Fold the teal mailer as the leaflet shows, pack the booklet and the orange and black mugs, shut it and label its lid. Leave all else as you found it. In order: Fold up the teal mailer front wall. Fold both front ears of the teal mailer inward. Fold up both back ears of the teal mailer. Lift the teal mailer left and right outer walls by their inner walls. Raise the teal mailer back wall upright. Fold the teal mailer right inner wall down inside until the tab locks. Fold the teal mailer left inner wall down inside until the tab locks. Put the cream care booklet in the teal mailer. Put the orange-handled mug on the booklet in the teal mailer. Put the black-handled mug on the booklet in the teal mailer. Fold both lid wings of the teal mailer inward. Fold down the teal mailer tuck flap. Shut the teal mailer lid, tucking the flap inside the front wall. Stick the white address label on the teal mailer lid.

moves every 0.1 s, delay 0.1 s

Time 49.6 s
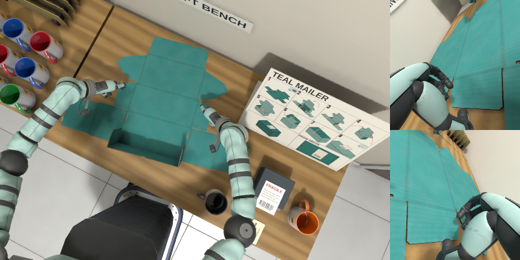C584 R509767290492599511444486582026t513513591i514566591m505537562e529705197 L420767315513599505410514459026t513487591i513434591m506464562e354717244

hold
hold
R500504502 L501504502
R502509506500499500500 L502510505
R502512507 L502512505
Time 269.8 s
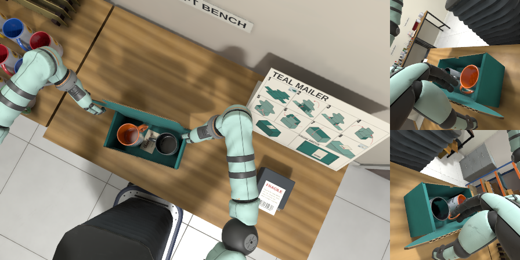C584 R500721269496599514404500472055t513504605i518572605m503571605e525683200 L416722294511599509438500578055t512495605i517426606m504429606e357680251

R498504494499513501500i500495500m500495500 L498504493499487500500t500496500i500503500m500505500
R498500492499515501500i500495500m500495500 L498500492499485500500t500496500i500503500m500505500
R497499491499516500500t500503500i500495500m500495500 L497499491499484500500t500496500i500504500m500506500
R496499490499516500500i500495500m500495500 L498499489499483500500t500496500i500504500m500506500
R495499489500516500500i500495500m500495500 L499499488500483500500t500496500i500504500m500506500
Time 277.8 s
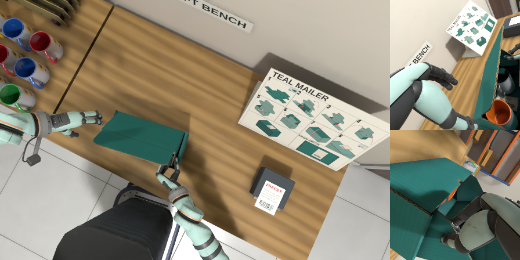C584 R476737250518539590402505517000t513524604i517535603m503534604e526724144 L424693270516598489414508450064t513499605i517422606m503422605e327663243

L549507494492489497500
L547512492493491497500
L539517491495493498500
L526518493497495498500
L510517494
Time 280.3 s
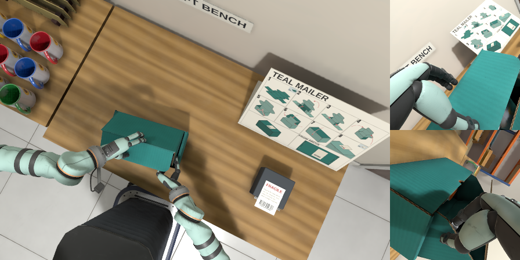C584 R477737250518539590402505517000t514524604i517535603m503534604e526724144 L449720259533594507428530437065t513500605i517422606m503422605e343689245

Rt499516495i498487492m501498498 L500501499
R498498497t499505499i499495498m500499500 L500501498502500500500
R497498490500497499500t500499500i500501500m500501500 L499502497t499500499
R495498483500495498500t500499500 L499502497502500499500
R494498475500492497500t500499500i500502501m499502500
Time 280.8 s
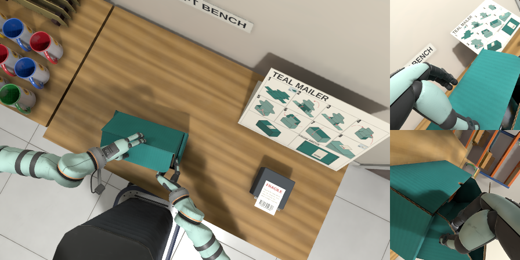C584 R476737247515538591401506514001t513522604i517535603m503535604e527724143 L449720258533594509428531438066t513501604i517422606m503422605e344690245

R498498471499491497500t500500499i500504501m499503500 Lt499498500
R517498474495494501500t500497499i501510502m499508501 L500500499501500499500
R535498480490498506500t500492500i501520502m499516501 Lt499498501
R538498485489500508500t499494501i501520502m500518502 Lt499498501
R531498490491501506500t500498501m500514501e526454498
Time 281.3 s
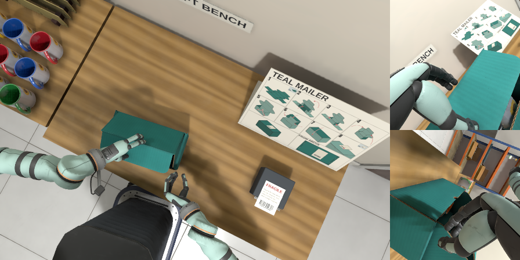C584 R484737234505547588400504504017t513517604i517546605m502545605e542707137 L449720258534593510429533438066t512501604i517422606m503422605e343691245

R517498495495501503500t500502500m501509500e512475499 Lt500497501
Rt500504500e504491501 L499500500t500496501
R499499499t500505500 Lt500495501
Lt500495500
Lt500495500
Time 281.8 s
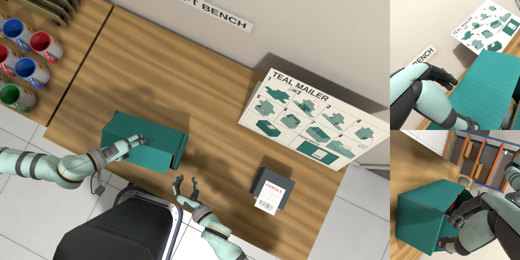C584 R490737232504553585400500505026t513519605i518557606m503557605e549694136 L449720258534593510429533438066t512501605i517422606m503422605e343691245

L500500500501500499500t500497500i500501500m500502500
L499502499505500498500m500501500
L499504497509500497500t501489501i500506500m500504500
L499505496510500497500t501480500i500512500m500507499
L499505496511500496500t501475499i500514500m500508499
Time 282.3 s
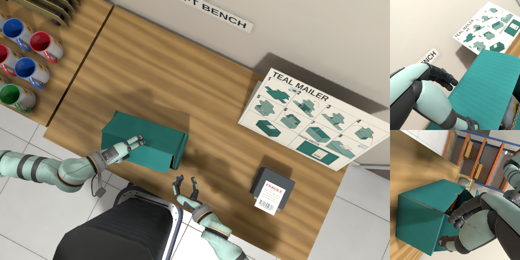C584 R490737232504553585400500505024t513521605i518557606m503558605e549694136 L449722257536591518430540441061t513499605i517425606m503425605e342694243

L499506496511500496500t500487500i500507500m500503500
L499506497511500496500t499493499i500506499m500505500
L499506497512500496500i500506499m500506500
L499506497512500497500t498498499i500505499m500505500
L499506498512500497500t498499500i500504500
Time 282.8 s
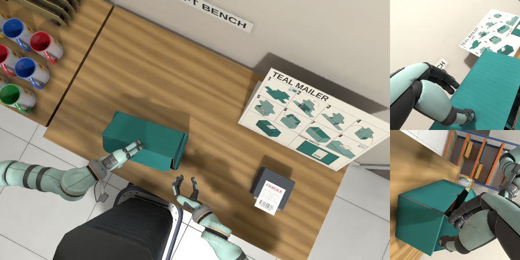C584 R490737232504553585400500505024t513521605i518557606m503558605e549694136 L449724256542583536433555450040t515486605i517432605m503434605e341704236

L499507499512500496500t498499500i500503500
L499507498512500496500t497500500i500502500e496513487
L499506498512500496500e497512488
L499506499511500496500t497500500i500501500
L499506500511500497500
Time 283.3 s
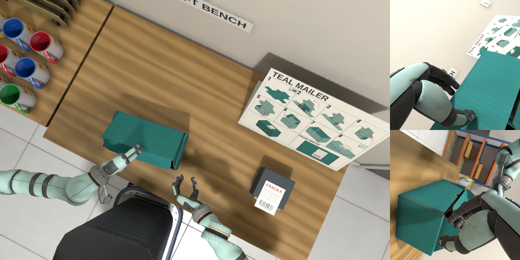C584 R490737232504553585400500505024t513521605i518557606m503558605e549694136 L449727255547571552437569463041t515487605i517433605m503435605e339712230

L499504501507500498500t498501500
Lt499500500
Lt500510500i501491500m500489500
hold
Lt499506500i500497500m500496500
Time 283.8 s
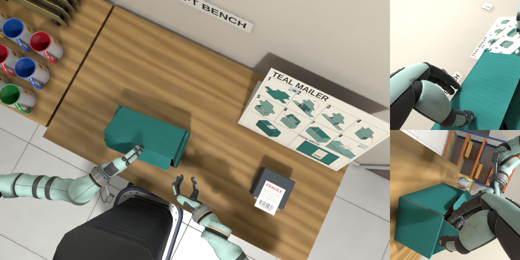C584 R490737232504553585400500505024t513521605i518557606m503558605e549694136 L449728255549566557439573468046t513489605i518430606m503431605e338715226

Lt499509500i500496500m500496501
Li500498500
Lt499509499m500497500
hold
R500497500498501500500t499496500i500505500m500504501
R503495502495503501500t499491500i500510500m500510501 Lt498503500
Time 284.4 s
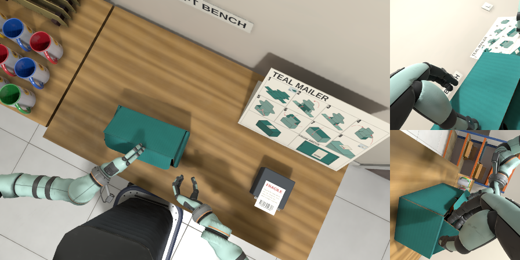C584 R490737232504553585400500505024t513521605i518557606m503558605e549694136 L449728255549566557439573468062t513499604i518424605m503425605e338715226

R503495502495503501500t500485500i500515500m500515500 Lt498502500
R501497501t500485500i500515500m500515500 Lt498501500
Lt499500500
Lt499499500
Lt499498500
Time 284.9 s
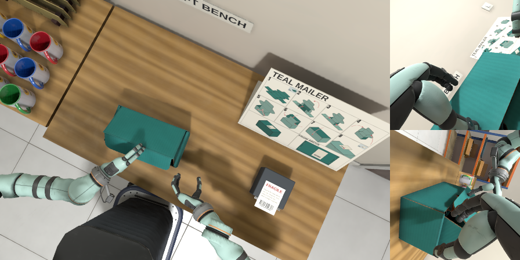C584 R491736233506558581400499508057t513505605i518574606m503574606e550694137 L449728255549566557439573468064t513501604i518424605m503424605e338715226

R501497500498501500500
R503495502494503501500 Lt498497500
R505494503492504501500
R506493504491504501500 Lt499497500
R507492506489505501500 Lt499497500
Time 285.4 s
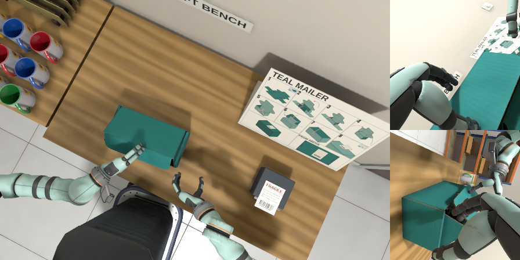C584 R493735234508563577401499512061t513503605i518576606m503576606e550693138 L449728255549566557439573468062t513499604i518424605m503424605e338715226

R508491509487506502500
R509491513485507503500 Lt499497500
R509491519484508503500
R508492529484507503500
R505495541484506504500 Lt500498501
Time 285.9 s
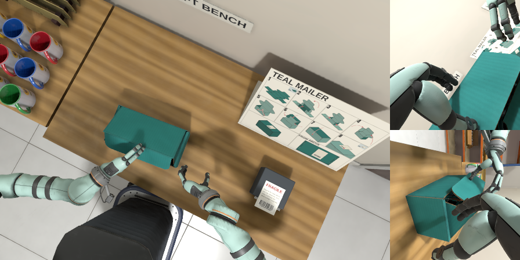C584 R498732240513581557403499524061t513503605i518576606m503576606e552687149 L449728255549566557439572468061t512498604i518424605m503424605e338715226

R502497549484505505500 L500499500t500498501
R500498552484504505500
R494500550485504505500 Lt501498500
R484503547485504504500 Lt501498500
R473507542486504504500
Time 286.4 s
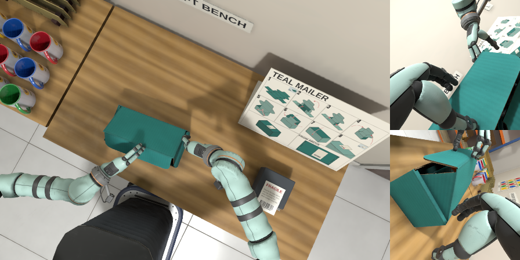C584 R499732265509596528406499533061t513503605i518576606m503576606e542686179 L449728255549566557439572468060t512497605i518424605m503424605e338715226

R464510534489503504500
R461516527491503503500 Lt501498500
R464524520493502502500
R472527512496501501500 Lt501499500
R483524502
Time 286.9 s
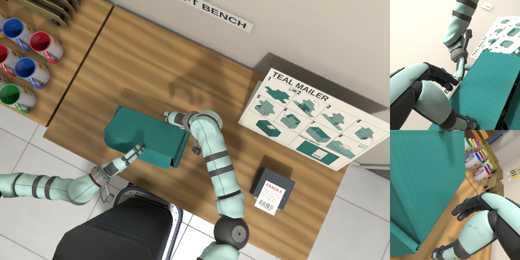C584 R481740282502600505407500538061t513503605i518576606m503576606e518688203 L448728255549566557439573468060t512497605i518424605m503424605e338715226

R491517496
R496508494 Lt501500500
R499502495
hold
hold
